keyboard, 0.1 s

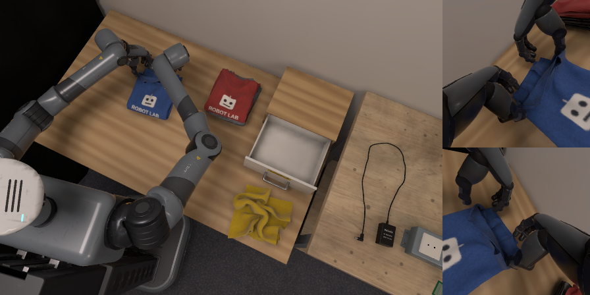R -201 1124 673, -6 97 -24, -19 22 96, 49, tips 17 14 124, 26 79 124, 6 80 124, -15 79 121. L -330 1123 699, -7 97 -23, -63 -22 -75, 48, tips 17 -14 124, 26 -79 125, 6 -79 124, -15 -79 121. Base. Camera 1196, 0 95 30, 100 0 0

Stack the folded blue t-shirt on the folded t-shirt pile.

R> a3 r3 s9 i1 x1 L> a3 r3 s9 i1
